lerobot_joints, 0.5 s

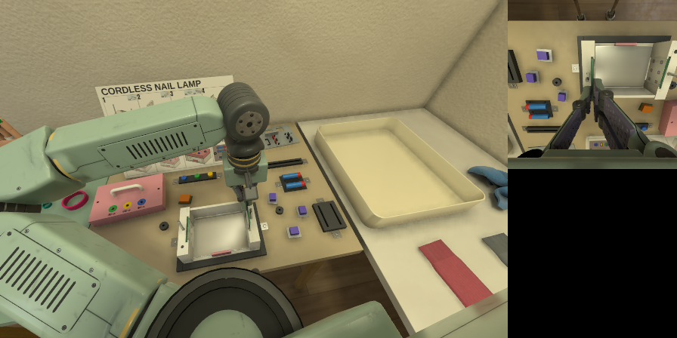R joints -55 104 66 140 63 95 99, 488 -90 131, -1 1 -100, 14 99 1, 3. Torso joints 618. Base. Camera 230 -25 545, 63 -21 -75, -31 -95 0
{"j1.pos": -55.1, "j2.pos": 103.7, "j3.pos": 66.2, "j4.pos": 140.0, "j5.pos": 62.5, "j6.pos": 94.5, "j7.pos": 99.4, "grip.pos": 2, "t1.pos": 617.8, "forward.pos": 0.0, "left.pos": 0.0, "turn_left.pos": 0.0}

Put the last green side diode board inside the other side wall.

{"j1.pos": -53.8, "j2.pos": 103.2, "j3.pos": 68.4, "j4.pos": 138.3, "j5.pos": 61.6, "j6.pos": 94.9, "j7.pos": 100.0, "grip.pos": 0, "t1.pos": 617.7, "forward.pos": 0.1, "left.pos": 0.0, "turn_left.pos": 0.0}
